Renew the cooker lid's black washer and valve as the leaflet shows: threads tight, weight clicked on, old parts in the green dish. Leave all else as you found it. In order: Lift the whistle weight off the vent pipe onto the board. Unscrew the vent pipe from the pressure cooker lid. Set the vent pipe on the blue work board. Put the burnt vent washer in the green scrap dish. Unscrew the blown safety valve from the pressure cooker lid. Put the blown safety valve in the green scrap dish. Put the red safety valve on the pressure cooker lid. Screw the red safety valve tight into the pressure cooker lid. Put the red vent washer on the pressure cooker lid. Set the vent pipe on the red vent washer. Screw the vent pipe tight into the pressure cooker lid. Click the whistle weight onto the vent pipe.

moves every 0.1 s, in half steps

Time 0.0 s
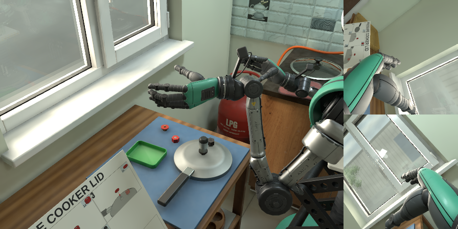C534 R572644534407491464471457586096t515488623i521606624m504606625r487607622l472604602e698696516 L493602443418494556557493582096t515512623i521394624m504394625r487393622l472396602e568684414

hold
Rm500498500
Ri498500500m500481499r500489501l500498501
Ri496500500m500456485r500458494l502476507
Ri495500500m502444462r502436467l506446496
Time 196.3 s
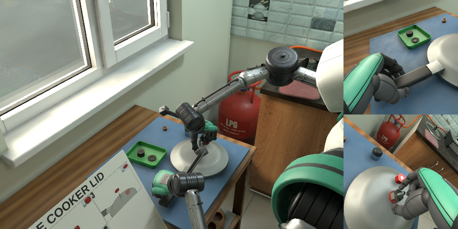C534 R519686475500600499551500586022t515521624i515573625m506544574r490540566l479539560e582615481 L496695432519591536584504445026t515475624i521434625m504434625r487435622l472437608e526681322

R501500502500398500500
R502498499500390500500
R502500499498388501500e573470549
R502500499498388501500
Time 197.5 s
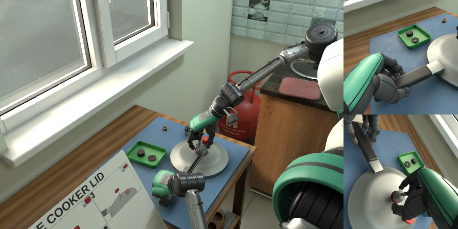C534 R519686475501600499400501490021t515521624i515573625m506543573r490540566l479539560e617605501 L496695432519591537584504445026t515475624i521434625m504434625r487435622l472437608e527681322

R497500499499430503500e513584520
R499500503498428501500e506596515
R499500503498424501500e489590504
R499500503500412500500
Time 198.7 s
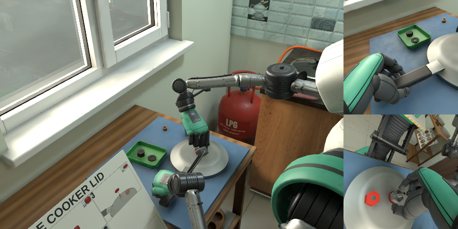C534 R519686475499600498557499418021t515521624i515573625m506543574r490540566l479539560e582630482 L496695432519591536584504445026t515475624i521434625m504434625r487436622l472438608e526682322

R501498502504388498500t501502500i500497500e440474423
R499496503504388500500t500508500i500492500e460462444
R502496504504394500500t500503500i500496500
R502498504504430498500t500506499i500494499m500500499r500500499l500500499
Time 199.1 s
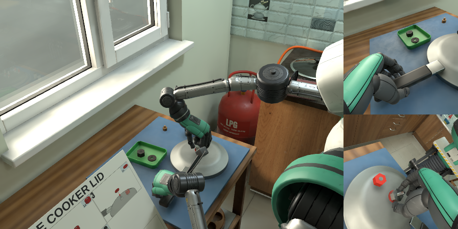C534 R519686474499600498599500483014t515526624i515568626m506543574r490540566l479539560e574624471 L496695432519591537584504445026t516475624i521434625m504434625r487436622l472438608e526681322

R500498504504480498500t501513497i501487497m500500497r500500497l501500497
R499498503502540499500t502520494i503481494m500500497
R498498501503586501500i503482494m500500497r500500497
R498500501502608499500t502518495i503481494m500500497r500500497l501500497
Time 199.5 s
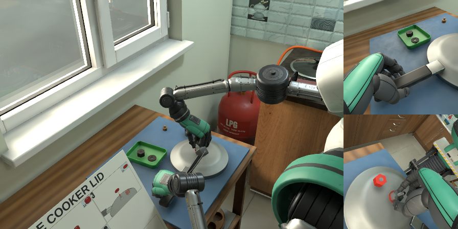C534 R519686475500600499594500465009t515530623i516565625m506543571r490540563l479539557e574626471 L496695432519591536584504445026t516475624i521434625m504434625r487436622l472438608e526681322

R501500502500612500500t502517495m500500497e541504558
R503500501500612500500m500500497r500500497
R503500501500614500500i502482494m500500497r500500497l500500498
R502500499500614500500
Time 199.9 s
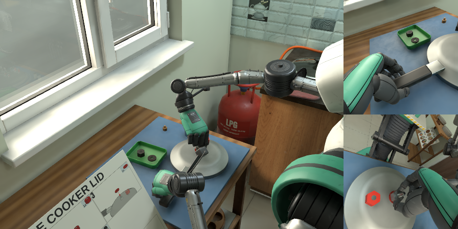C534 R518686475500600500539500408009t514529624i516564625m506543567r490540560l479539554e585627485 L496695432519591536584504445026t516475624i521434625m504434625r487436622l472438608e526681322

R502500499500612500500t503518494m500500497r500501498l500501498
R502500499499612503500e607488567 Lr501504499l500502500
R503500496499612503500
R503500496501612502500t504519494m500501499r499501499l500501499e593466540
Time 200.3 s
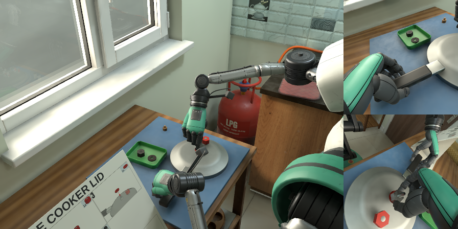C534 R518686475501600500460501408010t514529624i515564625m507543564r491541558l479540552e606625499 L496695432519591536584504445026t515475624i521434625m504434625r487436622l472437609e526681322

R503500496500608500500
R503500496499594503500e555444513
R503500496501580502500i503484495m500501499r500501499l500501499
R504502495501572502500
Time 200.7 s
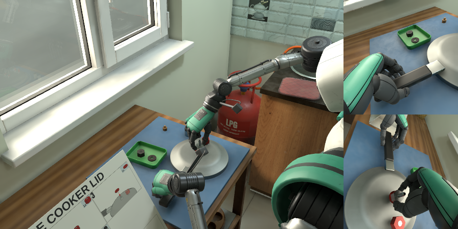C534 R518686476501600500411500455010t514529624i516564625m507544563r490541557l479541551e617614503 L496695432519591536584504445026t515475624i521434625m504434625r488436622l472437609e526681322

R504502495500568500500
R503502494502564499500e493454488
R502502495502562499500e495492498
R502502495502568499500t507519494r500501499e494526506 Le501502502
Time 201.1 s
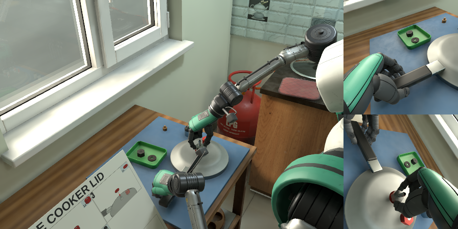C534 R519686475501600499400501501010t512529624i517564625m507545563r490542556l478542551e617606501 L496695432519591536584504445026t515475624i521434625m504434625r488436622l472437609e526681322

R500500496503584501500
R500500496503600501500
R498500496504608500500
R498500496504610498500e415502465 Ll501503499
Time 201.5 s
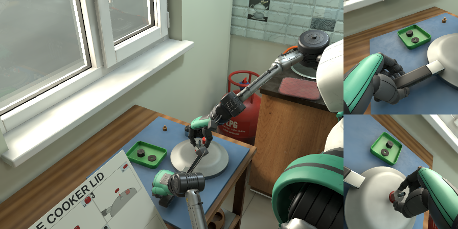C534 R519686476500600498423501563010t514529624i517564625m507545563r490543556l478542551e609610499 L496695432519591536584504445026t515475624i521434625m504434625r488436622l472437609e526681322

R496500497504612498500
R496500497504612498500e408508448
R498500496504612498500e411510442
R498500496504612498500
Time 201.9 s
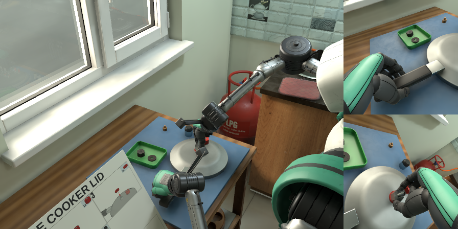C534 R519686475499600499492501600010t514529624i517565625m507545563r490543556l478542551e592611489 L496695432519591536584504445026t515475624i521434625m504434625r488436622l472438608e526681322

R496498497501612497500e431528444
R499500498501602497500t504513496i500488496
R499500498502562499500t501504499i500496499
R502498499502524499500t499499500i501500500
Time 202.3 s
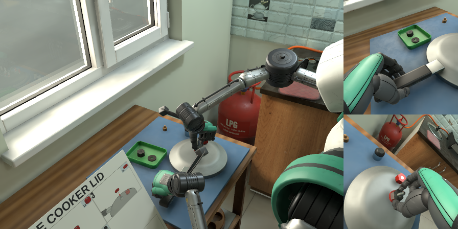C534 R518686475500600499556501583011t516529624i515566625m507545563r490543556l478542551e581617481 L496695432519591536584504445026t516475624i521434625m504434625r488436622l472438608e526681322

R502498499t498498500i501501500
Rt499498500i501501500
Rt499498500i500502500
Rt500494500i500505500m500499502r500499502l500499501
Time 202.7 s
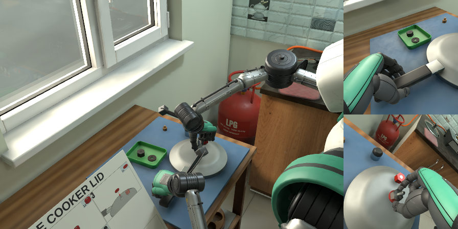C534 R519686475500600500558500582015t515527624i517568625m507545563r490543556l478542551e581617480 L496695432519591536584504445026t516475624i521434625m504434625r488436622l472438608e526681322

Ri499505500m500499506r500499504l500498504
Rr500498507l500499503
Ri499501500m500500506l501499505
Rt500499501m500500506 Lt500469489m501506498r500505498
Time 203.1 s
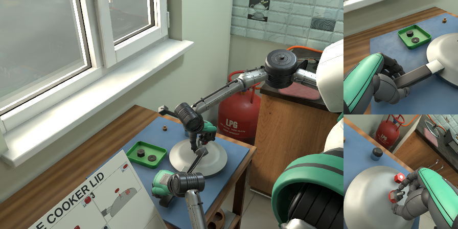C534 R519686475500600500557500582021t515522624i516573625m507544570r490540562l479540556e581617480 L496695432519591536584504445026t516475624i521434625m504434625r488436622l472438608e526681322

Rr500500502l500500503
Rm500500503r500500502l500500502
Rr500500502l500500502
Rm500500501r500500502
R501500502500490500500
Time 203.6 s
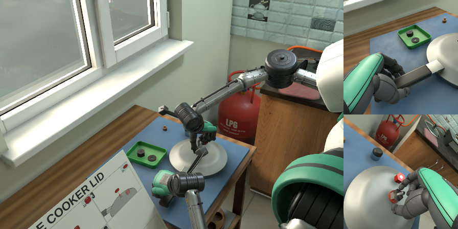C534 R519686475500600500557500582022t515521625i515573625m507544574r490540565l478540559e581617480 L496695432519591536584504445026t516475624i521434625m504434625r487436622l472438608e526681322

R501500502500454500500l500499501
R501500502498416501500e540468535
R502500499498398501500
R502498499500394500500e561466544
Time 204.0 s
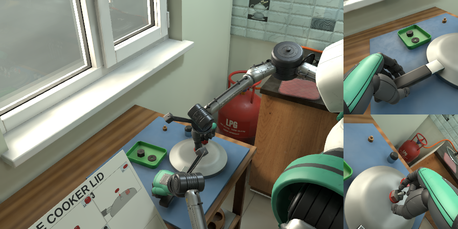C534 R518686475500600499511501599022t515521625i515573625m507544574r490540566l478539560e588612486 L496695432519591537584504445026t516475624i521434625m504434625r487436622l472438608e526681322

R500500500500394500500
R500500500498394501500e574478544
R500500500498396501500
R502498499498396501500
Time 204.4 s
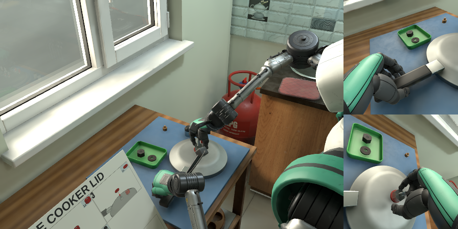C534 R518686475501600500447501585022t515521625i515573625m507544574r490540566l478539560e602608495 L496695432519591537584504445026t516475624i521434625m504434625r487436621l472438608e526681322

R502500499498394501500e578504535
R501500502498396501500
R500500500498410501500m499500501e547498515
R498500501498422501500e523490505
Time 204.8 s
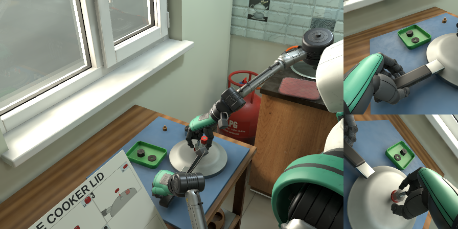C534 R519686475501600500402501520022t515521625i515573625m506543573r490540566l478539560e616608501 L496695432519591536584504445026t516475624i521434625m504434625r487436621l472438608e526682322

R498500501498428501500
R497500499499430503500m500500502e513536511
R497500499499432503500e513570516
R498500501498430501500e502592512
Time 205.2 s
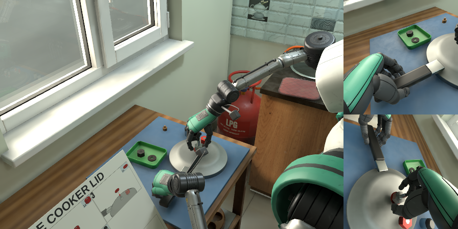C534 R518686475500600500405500470022t515521625i515573625m506543574r490540566l478539560e618614503 L496695432519591536584504445026t516475624i521434625m504434625r487436622l472438608e526682322

R499500503498420501500e486594503
R499502503500410500500
R498500501500400500500
R500500500498396501500
